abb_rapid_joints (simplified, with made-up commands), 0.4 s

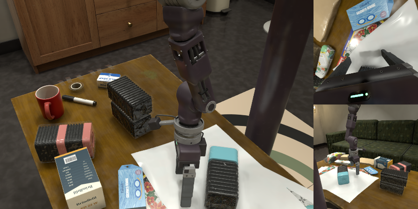R joints -44 113 13 79 14 -24 30, 308 248 51, 8 21 -97, -8 -97 -22, 110. Camera 426 722 720, -9 -77 -64, -99 13 -2
MoveAbsJ [-43.9,112.9,13.4,79.0,13.5,-24.3,29.6], v10, fine, tool0;
g_MoveTo 110.0;

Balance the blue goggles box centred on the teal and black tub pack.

MoveAbsJ [-42.6,109.3,9.1,83.6,4.2,-22.9,22.6], v80, fine, tool0;
g_MoveTo 82.0;
